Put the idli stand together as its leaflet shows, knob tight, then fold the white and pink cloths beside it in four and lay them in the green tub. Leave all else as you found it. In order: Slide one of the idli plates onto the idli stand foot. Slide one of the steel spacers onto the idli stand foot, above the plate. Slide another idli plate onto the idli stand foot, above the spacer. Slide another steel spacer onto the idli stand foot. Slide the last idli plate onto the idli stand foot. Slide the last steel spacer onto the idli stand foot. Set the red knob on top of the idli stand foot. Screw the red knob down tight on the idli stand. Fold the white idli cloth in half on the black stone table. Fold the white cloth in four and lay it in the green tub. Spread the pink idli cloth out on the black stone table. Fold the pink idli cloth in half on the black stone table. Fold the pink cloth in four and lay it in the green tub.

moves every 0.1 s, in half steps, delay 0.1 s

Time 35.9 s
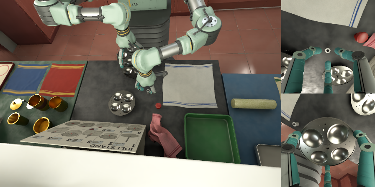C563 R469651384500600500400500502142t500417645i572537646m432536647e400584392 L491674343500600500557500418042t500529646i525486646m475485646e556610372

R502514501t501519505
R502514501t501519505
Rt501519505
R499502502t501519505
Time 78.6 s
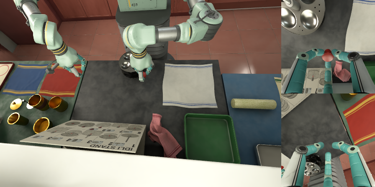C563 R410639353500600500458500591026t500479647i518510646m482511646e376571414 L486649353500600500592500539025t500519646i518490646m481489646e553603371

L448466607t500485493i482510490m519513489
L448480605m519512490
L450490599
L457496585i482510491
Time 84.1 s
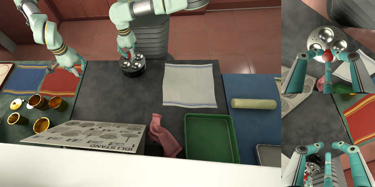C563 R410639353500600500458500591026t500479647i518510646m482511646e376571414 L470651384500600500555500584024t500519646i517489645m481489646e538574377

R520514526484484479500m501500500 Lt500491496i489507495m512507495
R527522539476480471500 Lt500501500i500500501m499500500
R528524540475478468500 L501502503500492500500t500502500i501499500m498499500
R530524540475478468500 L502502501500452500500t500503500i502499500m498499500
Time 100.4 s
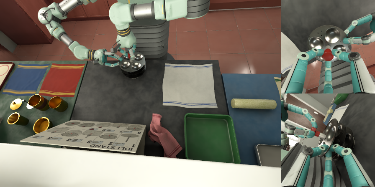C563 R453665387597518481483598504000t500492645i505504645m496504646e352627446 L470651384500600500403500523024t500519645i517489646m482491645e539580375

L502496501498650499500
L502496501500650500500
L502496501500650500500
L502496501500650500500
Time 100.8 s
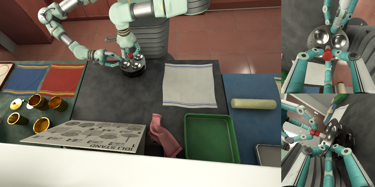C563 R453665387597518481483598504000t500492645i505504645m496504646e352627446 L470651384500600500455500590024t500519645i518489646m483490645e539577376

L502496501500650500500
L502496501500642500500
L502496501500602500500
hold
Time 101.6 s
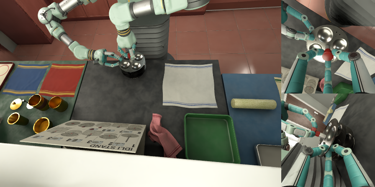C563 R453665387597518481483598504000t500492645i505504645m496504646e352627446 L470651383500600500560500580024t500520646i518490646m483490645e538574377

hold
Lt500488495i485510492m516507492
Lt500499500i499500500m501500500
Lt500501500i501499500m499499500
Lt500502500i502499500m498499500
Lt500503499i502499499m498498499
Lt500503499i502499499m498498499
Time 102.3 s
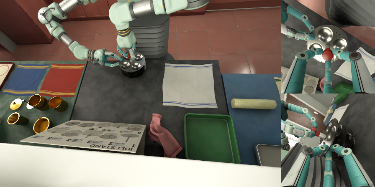C563 R453665387597518481483598504000t500492645i505504645m496504646e352627446 L470651383500600500560500580030t500523646i521488647m480489646e538574377

Li502499500m498499500
Lt500502501m498499501
Lt500502501i502499501m498499501
Lm498499501
L501496503500474500500
L502496501499428502500t500501500
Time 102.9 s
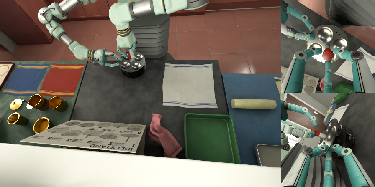C563 R453665387597518481483598504000t500492645i505504645m496504646e352627446 L470651383500600500560500580037t500527646i523487647m477487646e538574377

L502498501499384502500
L504498501499360502500
L503498503502352501500
L501498503502350501500
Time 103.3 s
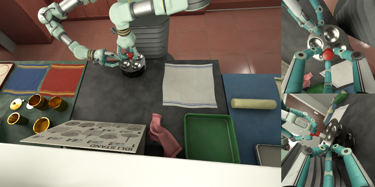C563 R453665387597518481482598504000t500492645i505504645m496504646e352627446 L470651383500600500510500599038t500527646i524486647m477486647e539575377

L501498503502350501500e501526492
L501498503500350500500
L501496503500350500500
L501496503500350500500
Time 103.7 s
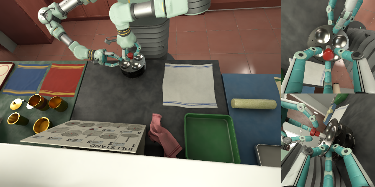C563 R453665387597518481483598504000t500492645i505504645m496504646e352627446 L470651383499600500430499572038t500527646i524486647m477486647e539578375

L504498501499350502500
L502498501499350502500
L504498501500350500500
L501498503500350500500e499534491
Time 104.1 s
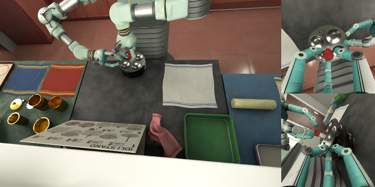C563 R453665387597518481483598504000t500492645i505504645m496504646e352627446 L470651383499600500400499492038t500527646i524486647m477486647e540582374

L501498503500350500500
L501498503500350500500
L501498503499350502500
L501498503499350502500
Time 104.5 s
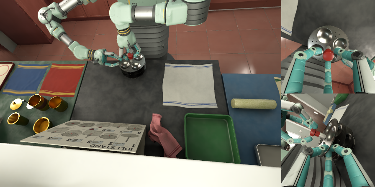C563 R453665387597518481482598504000t500492645i505504645m496504646e352627446 L470651383500600499442499419038t500527646i524486647m477486647e540587373

L503498503501350503500
L504498501502350501500
L504498501502350501500
L502498501500350500500
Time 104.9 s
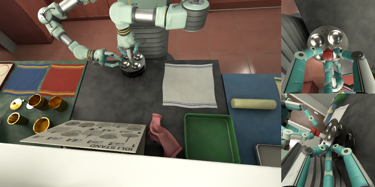C563 R453665387597518481483598504000t500492645i505504645m496504646e352627446 L470651383499600499526499403038t500527646i524486647m477486647e540592372

L501498503500350500500
L501498503500350500500
L501498503500350500500
L501498503499350502500
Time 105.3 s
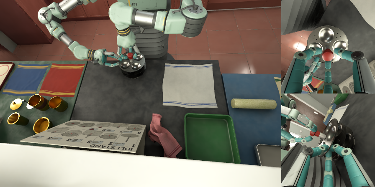C563 R453665387597518481483598504000t500492645i505504645m496504646e352627446 L470651383500600499591500458038t500527646i524486647m477486647e539598372

L501498503499376502500
L503498503499424502500
L504496501500468500500
hold
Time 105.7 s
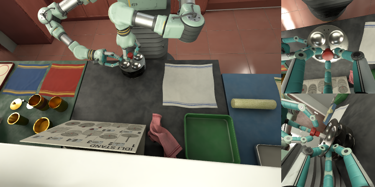C563 R453665387597518481483598504000t500492645i505504645m496504646e352627446 L470651383500600499595500530038t500527646i524486647m477486647e538604371

hold
L501498503
Lt500495500i495503500m504503500
hold
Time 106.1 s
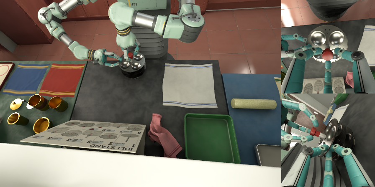C563 R453665387597518481483598504000t500492645i505504645m496504646e352627446 L470651383500600499594500533038t500527646i524486647m477486647e538604371

Lt500495500i495503500m505503500
Lt500495500i499500500m505503500
Lt500495500m502501500
Lt500494498i490506496m509505496
Lt500483491i475515485m523513485
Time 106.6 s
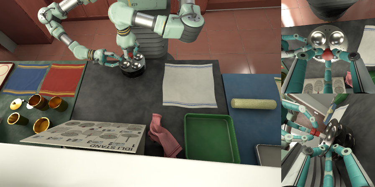C563 R453665387597518481483598504000t500492645i505504645m496504646e352627446 L470651383500600499594500533028t500521647i520488647m481489647e538604371

Lt500477486i468519478m531518478
Lm530517479
Lt500477487i469518478m530517479
Li468518477m530517478
Lt500476486i467518476m531517477
Li467519476m532518477
Lt500475485i466519475m532518476
L502496501500526500500i465520474m533518475e500500500
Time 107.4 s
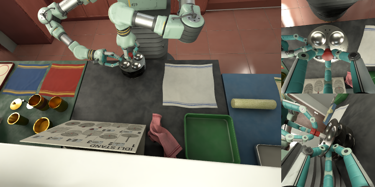C563 R453665387597518481483598504000t500492645i505504645m496504646e352627446 L470651383500600500594500533024t500519646i519489646m483490646e538604371

L502496501500572500500t500474484i465520473m534519474
L502496501500616500500i465521472m535519473
L502496501500640500500t500473484i464521472
L501496503500648500500t500472483i463521471m536519472
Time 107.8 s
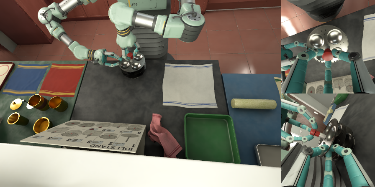C563 R453665387597518481483598504000t500492645i505504645m496504646e352627446 L470651383500600500600500501024t500519645i518489646m482490646e538602371

L503496503498650499500i463522470m537519471
L503496503498650499500t500471482i463522469m537520470
L503496503498650499500i462523468m538520469
L503496503500650500500t500470480i462523467m539520467
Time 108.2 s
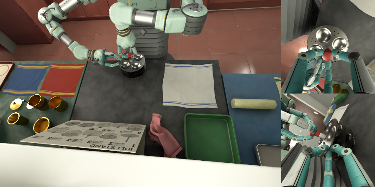C563 R453665387597518481483598504000t500492645i505504645m496504646e352627446 L470651383500600499566500425024t500519645i518489646m482491646e539595372

L503496503500650500500
L503496503498650499500
L504496501498650499500
L504496501498650499500
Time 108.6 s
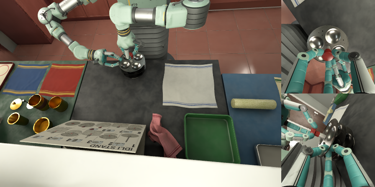C563 R453665387597518481483598504000t500492645i505504645m496504646e352627446 L470651383499600500484500401024t500519645i517489646m482491646e540589373

L504496501498650499500e496478505
L504496501498650499500
L504496501498650499500
L504496501498650499500
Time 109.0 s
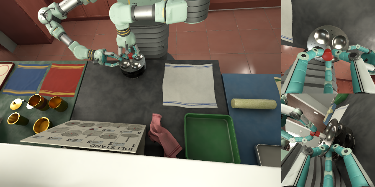C563 R453665387597518481483598504000t500492645i505504645m496504646e352627446 L470651383499600500414499449024t500519645i517489646m482491646e540584374

L504496501498650499500t500470481i463524468m540519468
L504496499500650500500
L504496499500650500500
L504496499500650500500
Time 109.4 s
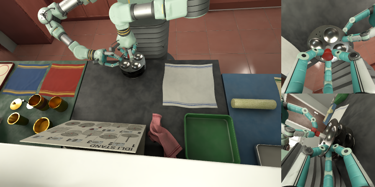C563 R453665387597518481483598504000t500492645i505504645m496504646e352627446 L470651384500600500406500534024t500519645i518489646m482491646e539580375

L504496499497650501500
L502496501497650501500
L502496501498650499500
L502496501498650499500
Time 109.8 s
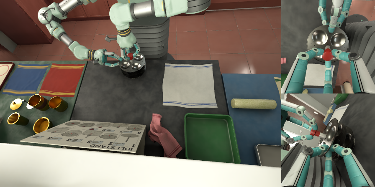C563 R453665387597518481483598504000t500492645i505504645m496504646e352627446 L470651383499600500465500594024t500519645i518489646m483491646e539576376

L502496501500650500500
L502496501500624500500
L502496501500578500500
hold
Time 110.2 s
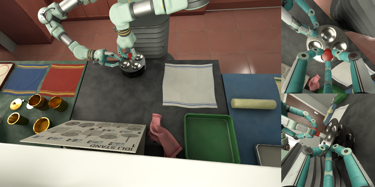C563 R453665387597518481483598504000t500492645i505504645m496504646e352627446 L470651383500600500548500588024t500519645i518489646m483490646e538574377

L501496503
Li462524467m540518468
hold
hold
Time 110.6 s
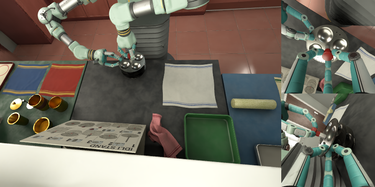C563 R453665387597518481483598504000t500492645i505504645m496504646e352627446 L470651383500600500560500580024t500519645i518489646m483490646e538573377

hold
L501494503
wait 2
Lt500484492i478513487m523511487
Lt500499500i499500500m501500500
Lt500501500i501499500m499499500
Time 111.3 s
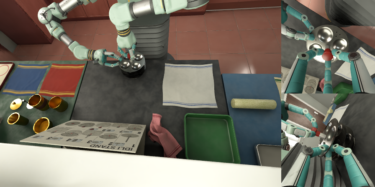C563 R453665387597518481483598504000t500492645i505504645m496504646e352627446 L470651383500600500560500580024t500519645i518489646m483490646e538573377

Lt500502500i502499500m498499500
Lt500503499i502499499m498499499
Lt500503499i503499499m498498499
Li502499500
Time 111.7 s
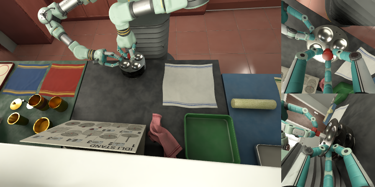C563 R453665387597518481483598504000t500492645i505504645m496504646e352627446 L470651383500600500560500580031t500522646i521488647m480488646e538573377

Lt500502500i502499500m498499500
Lt500502501m498499501
Lt500502501
L503498503500474500500t500502501
L503498503500428500500m499500500
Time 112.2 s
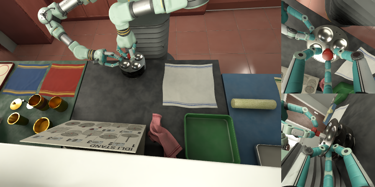C563 R453665387597518481483598504000t500492645i505504645m496504646e352627446 L470651383500600500560500580037t500526646i523487646m477486647e538573377

L503498503500384500500
L502498501500358500500e501522492
L502498501500352500500
L504498501500350500500
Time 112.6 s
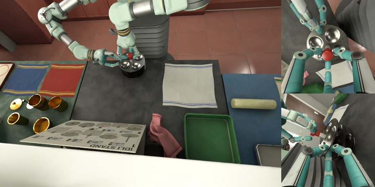C563 R453665387597518481483598504000t500492645i505504645m496504646e352627446 L470651383500600500500500600038t500527646i524486646m476486647e538574377

L503498503500350500500
L503498503500350500500
L501498503500350500500
L501498503500350500500
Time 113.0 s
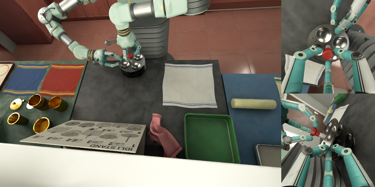C563 R453665387597518481483598504000t500492645i505504645m496504646e352627446 L470651383500600500423500564038t500527646i524486646m476486647e539578376

L501496503498350499500
L504496501498350499500
L503498503500350500500
L501498503500350500500e501534492
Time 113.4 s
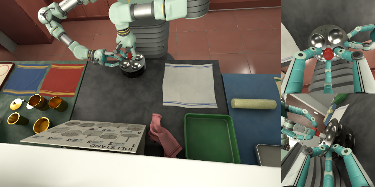C563 R453665387597518481483598504000t500492645i505504645m496504646e352627446 L470651384500600500402500482038t500527646i524486646m476486647e539581375

L501498503500350500500
L502498501500350500500
L502498501500350500500
L504498501500350500500
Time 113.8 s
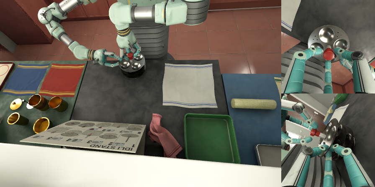C563 R453665387597518481483598504000t500492645i505504645m496504646e352627446 L470651384500600501451501413038t500527646i524486646m476486647e539586373

L501498503498350499500
L501498503498350499500
L501498503500350500500
L503498503500350500500e496544494
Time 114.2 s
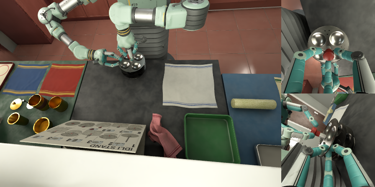C563 R453665387597518481483598504000t500492645i505504645m496504646e352627446 L470651384500600500536500407038t500527646i524486646m476486647e540591372

L504498501500350500500
L502498501500350500500
L501498503500350500500
L501498503500350500500
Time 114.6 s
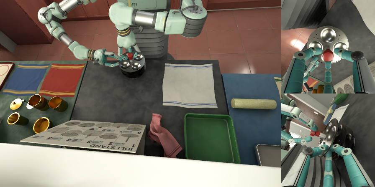C563 R453665387597518481482598504000t500492645i505504645m496504646e352627446 L470651383500600500595500468038t500527646i524486646m476486647e539598372

L501498503500376500500
L501498503500424500500
hold
hold
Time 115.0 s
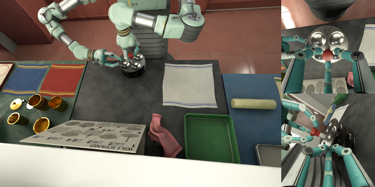C563 R453665387597518481483598504000t500492645i505504645m496504646e352627446 L470651384500600500595500532038t500527646i524486646m476486647e538604371

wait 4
L504498501
hold
hold
Lt500496500i497502500m504502500
L502498501
Lt500495500i497502500m504502500
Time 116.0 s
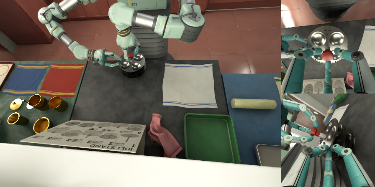C563 R453665387597518481483598504000t500492645i505504645m496504646e352627446 L470651384500600500594500533037t500526646i523487646m477487647e538604371

Lt500496500i496502500m504503500
Lt500496500m500500499
Lt500496500i501499500m499500500
Lt500494498i492504497m510505496
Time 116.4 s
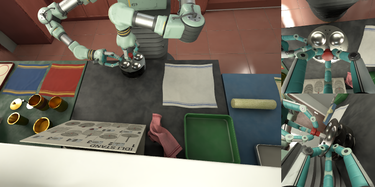C563 R453665387597518481483598504000t500492645i505504645m496504646e352627446 L470651383500600500594500533029t500520647i520488647m479488647e538604371

Lt500483491i477513487m525514486
Lt500477487i470518480m532518479
Lt500477487i470517480
Li470517479m531518478
Lt500477486m532518478
Lt500476486i469517478m532518477
Lt500476485i468517477m533519476
Lt500475485i468518476m534519475
Lt500475484i467518475
L501498503500526500500t500474484m535520474
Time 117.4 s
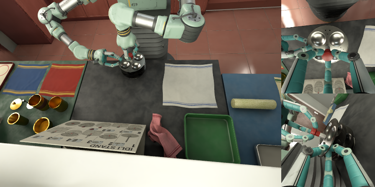C563 R453665387597518481483598504000t500492645i505504645m496504646e352627446 L470651383500600500594500533024t500518646i518490646m482489646e538604371

L501498503500572500500i466519474m536520473
L501496503500616500500t500473483i466519473m536520472
L501496503500640500500i465520472m537520471
L503496503500648500500t500472482m538521470
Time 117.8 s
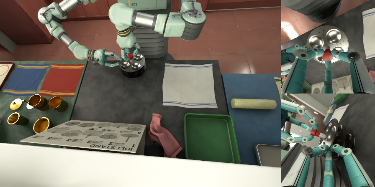C563 R453665387597518481483598504000t500492645i505504645m496504646e352627446 L470651383500600500600500491024t500518645i518490645m481490646e539601371

L503496503500650500500t500470480i463521469m539522467
L503498503500650500500
L503498503500650500500
L503496503500650500500e501472504
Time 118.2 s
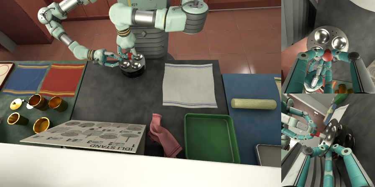C563 R452665387597518481483598504000t500492645i505504645m496504646e352627446 L470651383500600500557500418024t500518645i517490645m481490646e539594372

L502496505500650500500
L503498503500650500500
L505496504500650500500m540521468
L505498504501650498500
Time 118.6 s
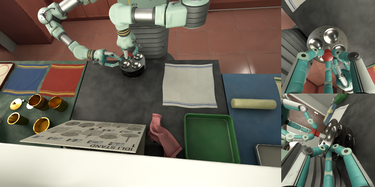C563 R452665387597518481483598504000t500492645i505504645m496504646e352627446 L470651383500600500473500404024t500518645i517489645m481490646e540589373

L505498504501650498500
L505498504500650500500
L506498502500650500500
L506498502500650500500
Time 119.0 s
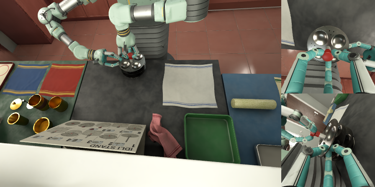C563 R453665387597518482483598504000t500492645i505504645m496504646e352627446 L470651383500600500409500459024t500518645i517489645m481490646e539583374

L506498502498650499500
L506498502498650499500i465522470m541518468
L506498502500650500500
L506498502501650498500i467524470m543516468
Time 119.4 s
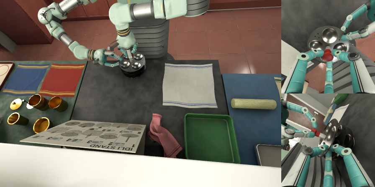C563 R453665387597518482483598504000t500492645i505504645m496504646e352627446 L470651384500600500410500543024t500518645i515488645m479493646e539579375

L506498500500650500500
L506498500498652499500
L506498500498652499500i467525470m543515468
L506498500498652499500
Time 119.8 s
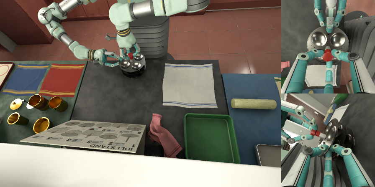C563 R453665387597518482483598504000t500492645i505504645m495504646e352627446 L470651384500600500475500597024t500518645i515487645m479493646e538576376

L504498501500650500500t499471481i468527470m544514468
R497498501498500499500 L504498501500624500500
L504498501500580500500
Lt499471481i469528470m545513467
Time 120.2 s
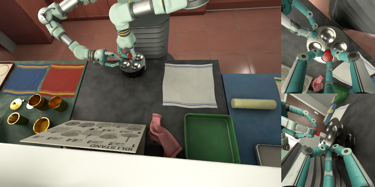C563 R453665387597518482483598504000t500492645i505504645m495504646e352627446 L470651383500600500552500585024t500518645i515487645m479492646e538573377

R500496500
hold
Lt499471481i470530470m546512467
Rt500527480i469480468m532480466 Lt499484492i481515488m527508486
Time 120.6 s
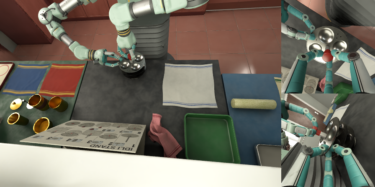C563 R453665387597517481483599503000t500492645i505504645m495504646e352628446 L470651383500600500559500580024t500517645i515486645m479492646e538573377

Rt500512491i484489485m517489484 Lt500499500i499500500m501500500
Rt500494499i505501498m495501498 Lt500501500i501499500m499500500
Rt500487501i513506501m487506501 Lt500503500i502500500m499499500
Rt500486502 Lt500504500i502500500m498499500
